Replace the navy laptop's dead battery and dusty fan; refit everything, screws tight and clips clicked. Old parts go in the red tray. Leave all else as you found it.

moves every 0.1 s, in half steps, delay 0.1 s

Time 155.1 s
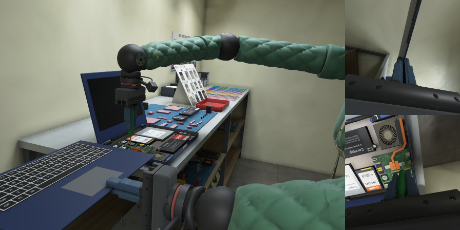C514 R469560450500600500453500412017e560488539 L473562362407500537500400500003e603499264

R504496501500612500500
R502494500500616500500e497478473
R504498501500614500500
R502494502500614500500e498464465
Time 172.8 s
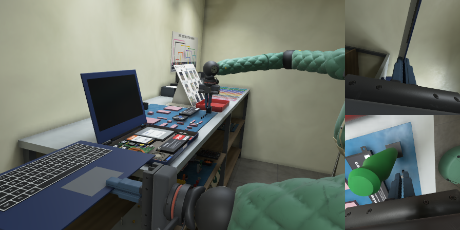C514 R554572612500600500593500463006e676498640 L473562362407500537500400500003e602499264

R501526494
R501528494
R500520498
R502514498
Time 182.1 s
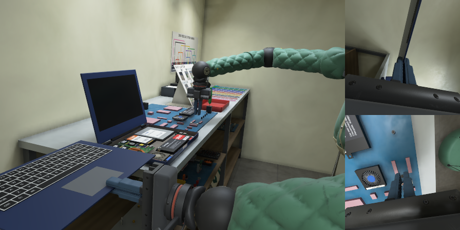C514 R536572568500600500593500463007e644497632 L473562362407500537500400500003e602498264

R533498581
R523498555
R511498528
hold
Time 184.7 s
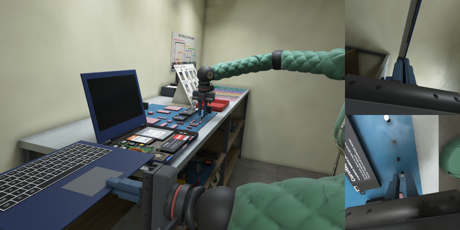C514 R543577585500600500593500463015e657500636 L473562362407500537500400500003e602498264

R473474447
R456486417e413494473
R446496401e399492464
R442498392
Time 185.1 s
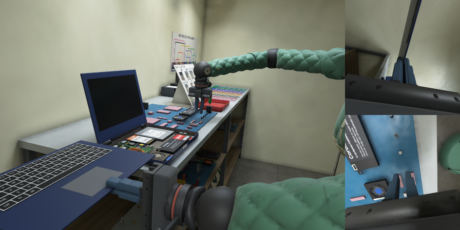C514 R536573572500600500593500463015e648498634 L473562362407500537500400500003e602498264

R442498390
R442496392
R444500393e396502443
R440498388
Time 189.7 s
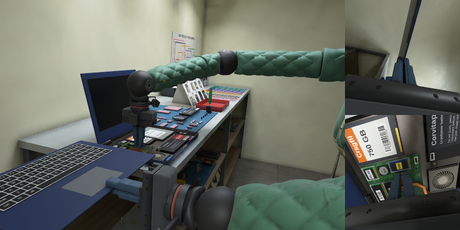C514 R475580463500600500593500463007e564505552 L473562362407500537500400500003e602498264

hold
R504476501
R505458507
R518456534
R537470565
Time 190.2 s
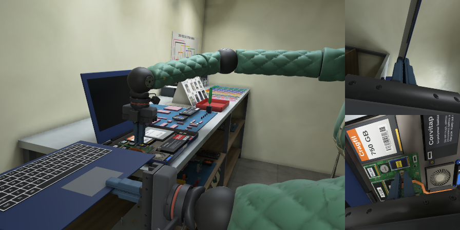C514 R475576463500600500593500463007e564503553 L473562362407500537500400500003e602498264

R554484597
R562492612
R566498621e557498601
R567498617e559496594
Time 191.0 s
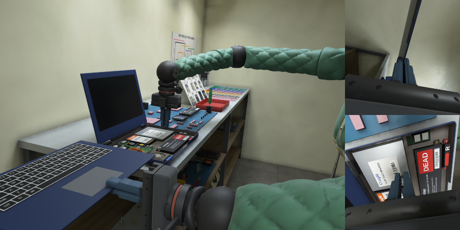C514 R498572504499600500593501463007e587498593 L473562362407500537500400500003e603499264

R566498619
R567498617e581498571
R566498619e586494568
R566498619
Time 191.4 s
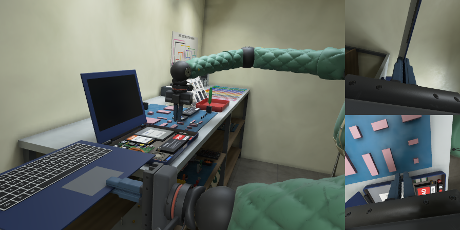C514 R511572529500600500593500463007e606498611 L473562362407500537500400500003e602499264

R565498615
R565494619
R565496617
R566498619e596498545
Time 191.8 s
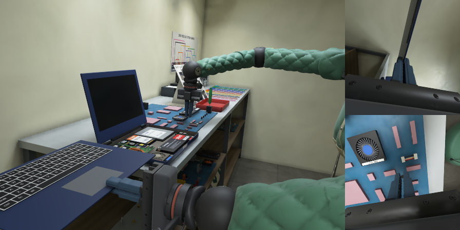C514 R524572553500600500593500463007e627498625 L473562362407500537500400500003e603499264

R567498617
R566496619
R564500613
R557498601
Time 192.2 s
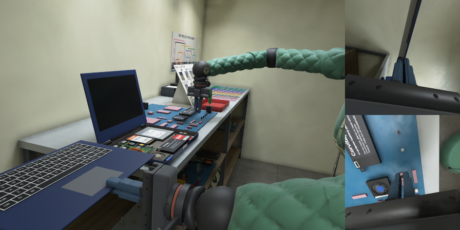C514 R538572577500600500593500463007e650498634 L473562362407500537500400500003e602499264

R543498577e554498514
R530498552
R514498525
hold
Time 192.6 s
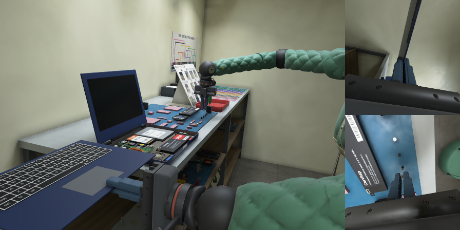C514 R547572594500600500593500463007e664498638 L473562362407500537500400500003e602499264

hold
hold
hold
hold
hold
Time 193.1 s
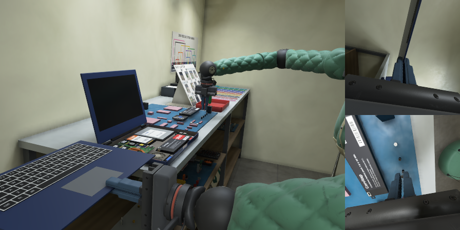C514 R547572595500600500593500463007e665498638 L473562362407500537500400500003e602499264

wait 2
R501512496
R501526494
R501528494
R500520498
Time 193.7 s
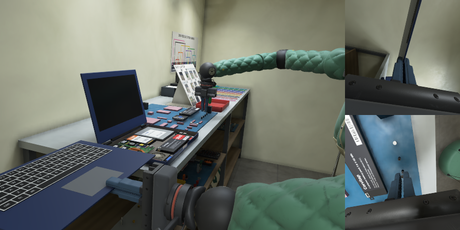C514 R547575594500600500593500463007e664499638 L473562362407500537500400500003e602499264

R500514498
R502510500
R502504500
hold
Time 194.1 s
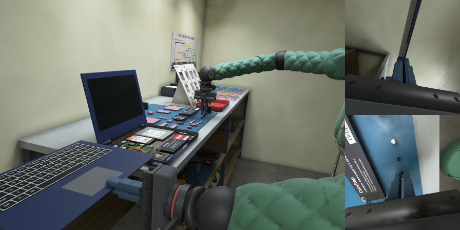C514 R547579593500600500593500463007e663500638 L473562362407500537500400500003e602499264

hold
R502500502
R502498502
hold
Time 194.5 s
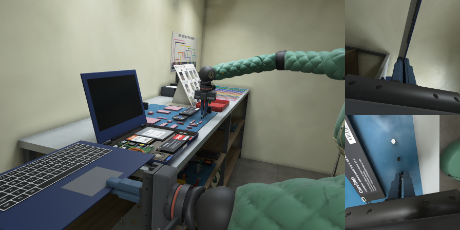C514 R547579593500600500593500463007e663500638 L473562362407500537500400500003e602499264

R502500500
R504500499
hold
R506500501
hold
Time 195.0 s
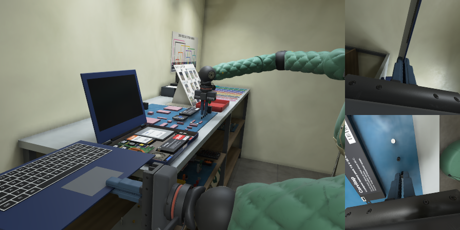C514 R547579593500600500593500463007e663500638 L473562362407500537500400500003e602499264

R506500503
R503500505
R501500504
hold
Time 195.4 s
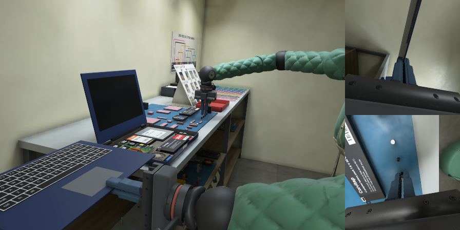C514 R547579594500600500593500463007e664500638 L473562362407500537500400500003e602499264

R500498502
R500498500
hold
R500498498
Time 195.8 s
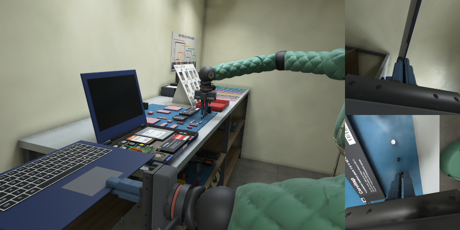C514 R547579594500600500593500463007e663500638 L473562362407500537500400500003e602499264

R502500500
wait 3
R502498500
hold
hold
R502500500
R502502500
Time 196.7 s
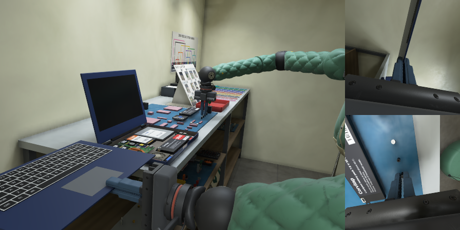C514 R547579594500600500593500463007e663501638 L473562362407500537500400500003e602499264

hold
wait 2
R502500500500500502510
R502500500500500502508
hold
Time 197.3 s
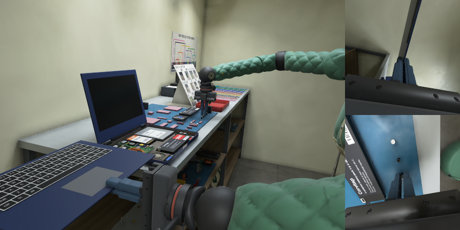C514 R547580594500600500593500463012e663501638 L473562362407500537500400500003e602499264

R504496501
hold
hold
hold
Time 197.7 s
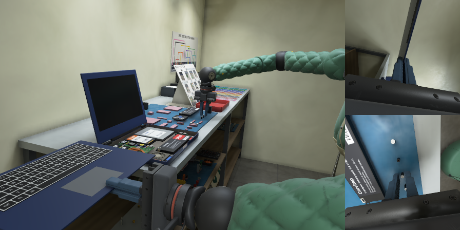C514 R547580593499600500593501463015e664501638 L473562362407500537500400500003e602499264

hold
R502478502
R499462496
R485462469e465486492
R469476436e436490485
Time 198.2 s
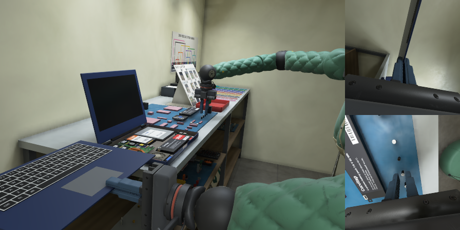C514 R547576593499600500593501463015e664500638 L473562362407500537500400500003e602499264

R451488406e409494476
R442496390e392500467
R439498382e383500459
R441498384498500500500e388504456
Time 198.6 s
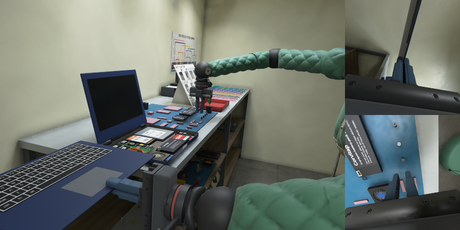C514 R537573576499600500593501463015e648498634 L473562362407500537500400500003e602499264

R443496384e387504450
R443498386e388504444 Le489504504
R441498386e389504438
R441500386e388508430
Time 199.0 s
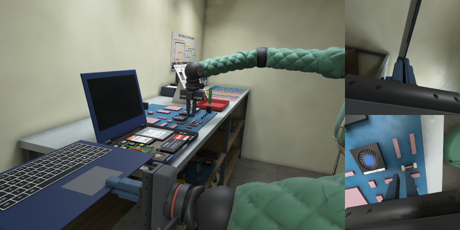C514 R524573552500600500593500463015e626497624 L473562362407500537500400500003e602498264

R439494386
R443498386
R441498382
R441498386
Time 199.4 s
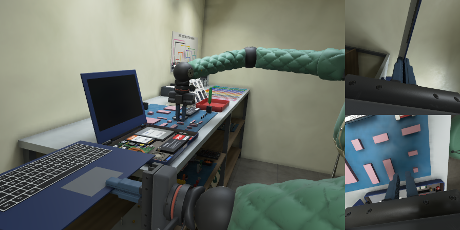C514 R511573527500600500593500463015e605498610 L473562362407500537500400500003e603499264

R441498384e405506404
R441498386
R439496384
R439498382
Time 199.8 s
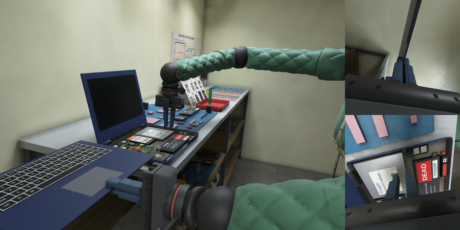C514 R498573504500600500593500463015e587499593 L473562362407500537500400500003e603499264

R441498384
R441498384
R441496386
R443496386
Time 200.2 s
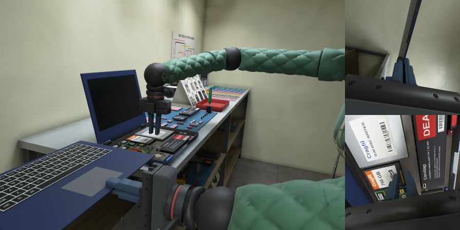C514 R487574482500600500593499463015e572501571 L473562362407500537500400500003e603499264

R444496391
R451496406
R462496426
R476496453
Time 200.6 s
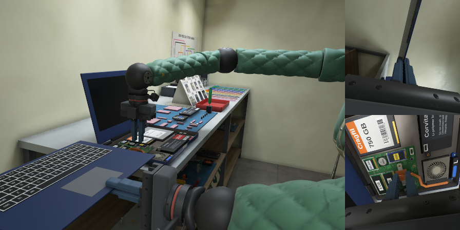C514 R473574456501600500593499463015e562503547 L473562362407500537500400500003e603499264

R489496480
hold
R502496502
R502496500500500500500
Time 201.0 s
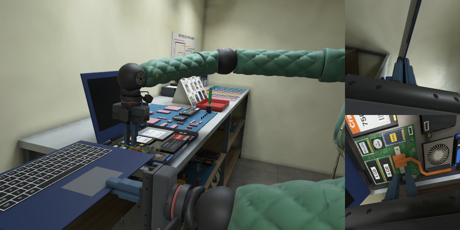C514 R470574450500600500593500463015e560503540 L473562362407500537500400500003e603499264

hold
R504500501
R504512501
R504526501
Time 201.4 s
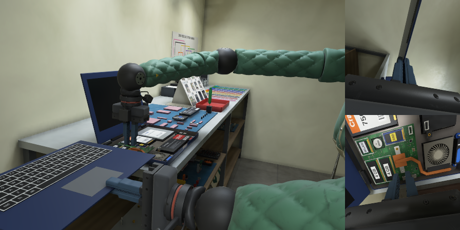C514 R470574450500600500593500463015e559503539 L473562362407500537500400500003e603499264

R504530501
R502524500
R502512500
hold
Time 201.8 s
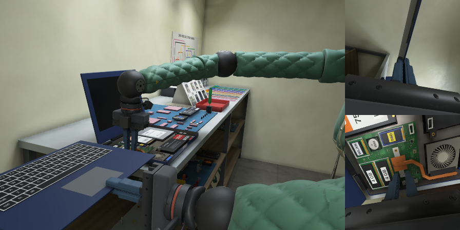C514 R470580450500600500593500463015e559507539 L473562362407500537500400500003e603499264

R504498501
R504498501500500500485
hold
hold
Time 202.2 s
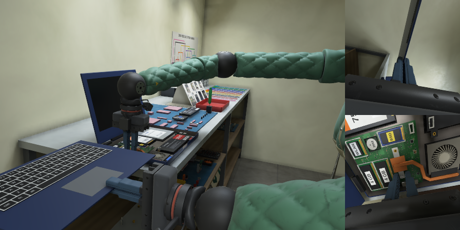C514 R470581450500600500593500463015e559507539 L473562362407500537500400500003e603499264

hold
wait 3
R502496502500500500510
R502496502500500500504
hold
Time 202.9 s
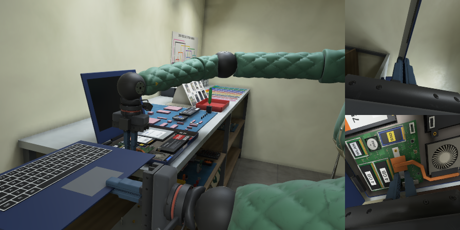C514 R470581450500600500593500463011e559507539 L473562362407500537500400500003e603499264

R504494501
R504494501500500502482
hold
R502496502
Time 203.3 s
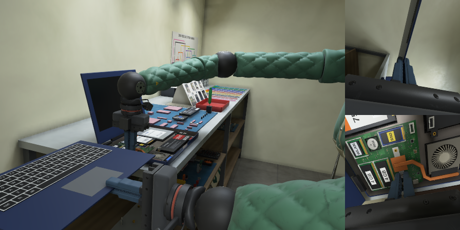C514 R470581450500600500593500463006e559507539 L473562362407500537500400500003e603499264

hold
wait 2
R504494503
R504490503
hold
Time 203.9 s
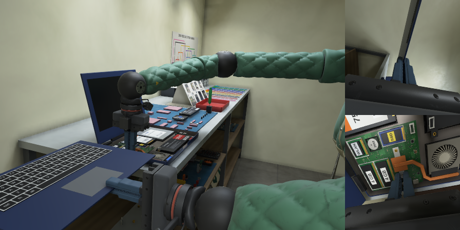C514 R470580450500600500593500463006e560507539 L473562362407500537500400500003e603499264

hold
R502496500
hold
R502494500
R504478501
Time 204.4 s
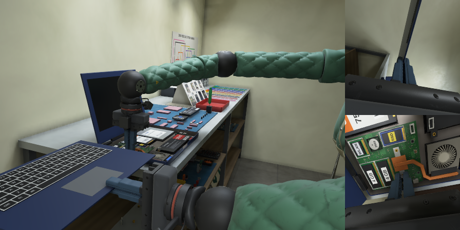C514 R469580450500600500593500463006e559506539 L473562362407500537500400500003e603499264

R505462505
R519458530
R534468561e512480549
R549482594e524486581
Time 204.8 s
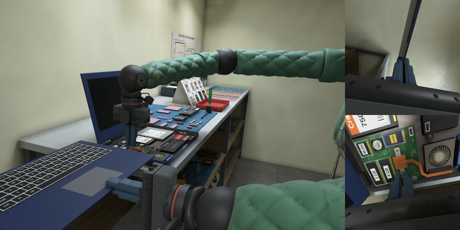C514 R471574452499600500593500463006e560503542 L473562362407500537500400500003e603499264

R558492610500500498500e534498595
R563496619e543506603
R563498617e550502600
R565498619
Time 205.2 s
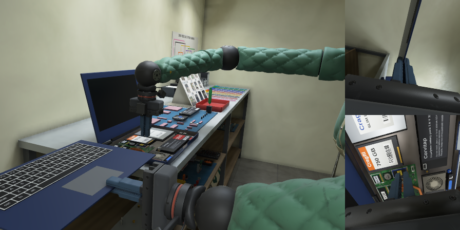C514 R481572472499600500593500463006e569500564 L473562362407500537500400500003e602498264

R565498617
R565496619
R563498617
R563498619
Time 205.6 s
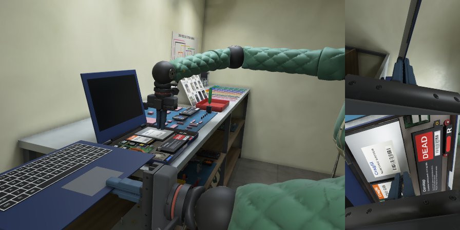C514 R494572496500600500593500463006e582499586 L473562362407500537500400500003e603499264

R563498617e575498582
R563496617
R563496617
R563500617
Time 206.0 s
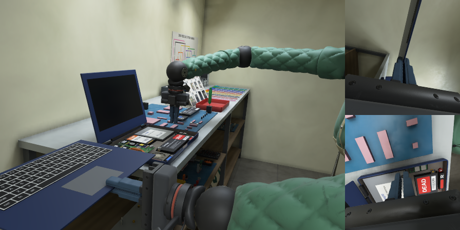C514 R507572520499600500593500463006e600497605 L473562362407500537500400500003e602498264

R561498616
R563498619e587498560 Le489506504
R563498615e588494554
R565496617
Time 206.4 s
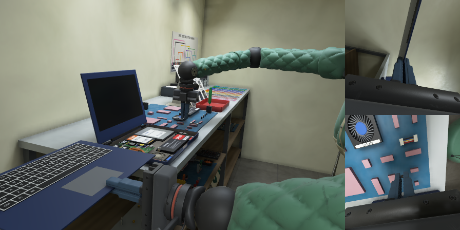C514 R519572544500600500593500463006e619498620 L473562362407500537500400500003e602498264

R563496617
R563496619
R563500617e589504536
R561498614e588500530 Le483500507
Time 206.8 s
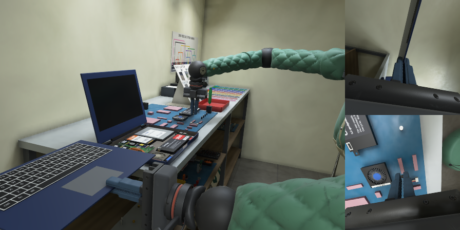C514 R532572569500600500593500463006e641498631 L473562362407500537500400500003e602499264

R559496614e583498525
R558498608
R554496599
R540496572
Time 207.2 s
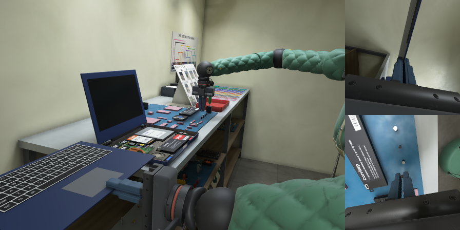C514 R544572592500600500593500463006e661498637 L473562362407501537499400500003e602499264

R528500550
R514498527
hold
hold
